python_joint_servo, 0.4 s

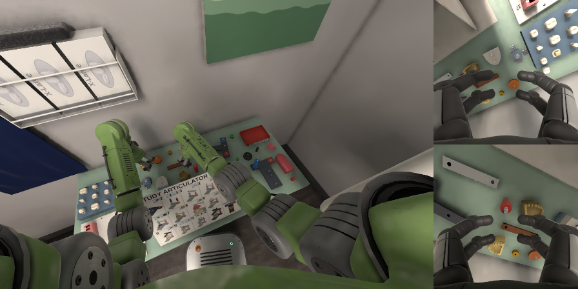R joints -31 24 32 30 33 -105 -65, 538 77 911, 0 0 -100, -63 77 0, 37, tips 18 -26 131, 18 26 131, -18 27 130, -18 -27 131. L joints 14 -10 54 70 116 152 -3, 477 299 1014, 0 0 -100, 26 97 0, 35, tips 18 25 131, 18 -26 130, -18 -26 130, -18 26 131. Torso joints 847. Base. Head -7 56. Camera 105 -7 1683, 56 -7 -83, -12 -99 0
right.servo_j([-0.541, 0.418, 0.567, 0.531, 0.573, -1.829, -1.140])
right.gripper.move(0.037)
right.move_thumb(0.018, -0.026, 0.131)
right.move_index(0.018, 0.026, 0.131)
right.move_middle(-0.018, 0.027, 0.130)
right.move_ring(-0.018, -0.027, 0.131)
left.servo_j([0.248, -0.177, 0.948, 1.228, 2.031, 2.655, -0.048])
left.gripper.move(0.035)
left.move_thumb(0.018, 0.025, 0.131)
left.move_index(0.018, -0.026, 0.130)
left.move_middle(-0.018, -0.026, 0.130)
left.move_ring(-0.018, 0.026, 0.131)
torso.move(0.847)
base.move(0.000, 0.000, 0.000)
head.move(-0.120, 0.972)

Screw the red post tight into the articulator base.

right.servo_j([-0.541, 0.425, 0.547, 0.525, 0.564, -1.806, -1.151])
right.move_thumb(0.018, -0.026, 0.130)
left.servo_j([0.248, -0.176, 0.947, 1.228, 2.031, 2.655, -0.048])
left.move_middle(-0.018, -0.025, 0.130)
